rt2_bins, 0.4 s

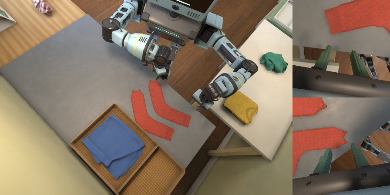R 450 30 124, 0 1 -100, -77 -63 0, 45. L 552 322 126, 5 0 -100, -46 -89 -2, 45. Base. Camera 981 25 1041, -37 0 -93, -34 93 14

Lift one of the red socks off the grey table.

0 128 136 104 128 128 119 150 149 134 104 125 120 169 151 128 128 128
